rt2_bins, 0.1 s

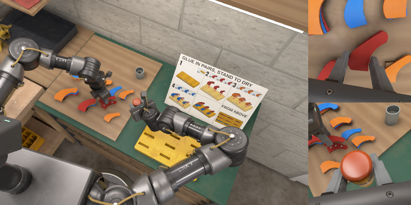R 500 -149 159, 51 58 -64, 75 -66 0, 39. L 519 44 60, 0 0 -100, -49 -87 0, 38. Base. Camera 75 -356 1116, 43 12 -90, 29 -96 1

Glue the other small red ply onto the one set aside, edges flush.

0 128 128 128 128 128 128 188 127 128 121 128 127 129 181 128 128 128
